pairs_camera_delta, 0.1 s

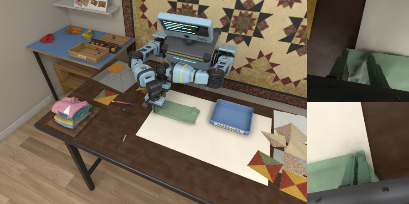R 13 54 1246, 5 67 74, -89 -30 33, 4. L 46 -25 1327, -5 84 54, 89 28 -35, 38. Base. Camera 900, -1 -74 -68

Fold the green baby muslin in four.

R: position x=+0 y=+2 z=+2 rotation rx=+0.1 ry=+0.0 rz=-0.1 grip=+1 | L: position x=+0 y=+4 z=+3 | base forward=+0 left=+0 turn_left=+0.0
